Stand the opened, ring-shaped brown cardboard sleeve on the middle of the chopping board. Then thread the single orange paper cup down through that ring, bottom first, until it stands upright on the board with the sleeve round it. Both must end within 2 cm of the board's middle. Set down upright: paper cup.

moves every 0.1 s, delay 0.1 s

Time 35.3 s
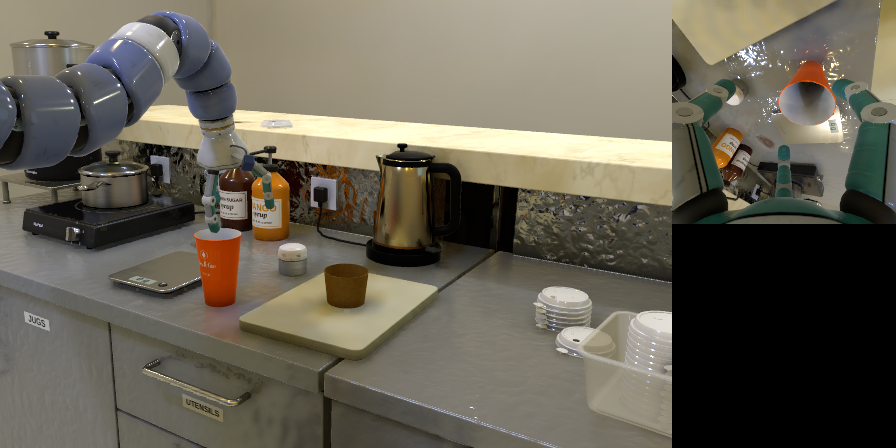C515 R450571540511596525402514488117t500434647i558533647m443533647e422518462

hold
hold
hold
hold
hold
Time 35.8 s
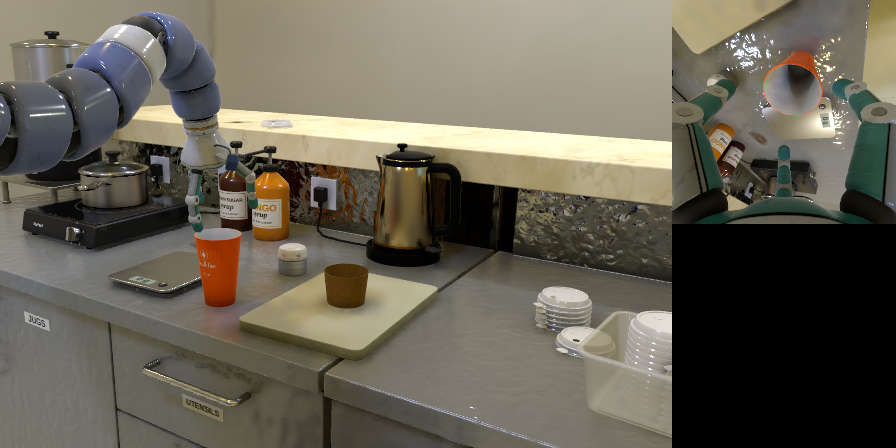C515 R445572540509597524402513486117t500434647i558533647m443533647e419519462

hold
R499508499t500505500i498499500m502499500
R499518499t500507501i495497501m504498501
R499532499t500504500i499499500m501499500
R499540498t500503500i497498500m503498500
R499542498i498499500m502499500
R499538499m502499500
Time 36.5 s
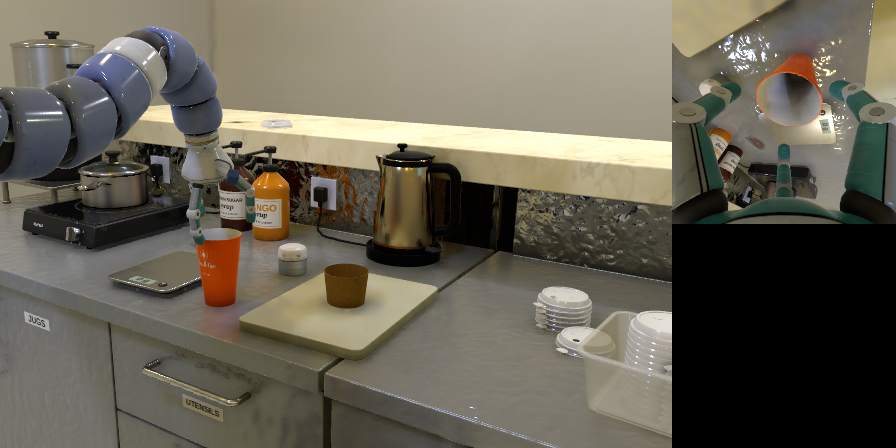C515 R445580540509597523402512486108t500439647i555531647m445531647e418523462

R499532498501500499500t500497500i501501500m499501500
R499525498
R499516499
R499508499
hold
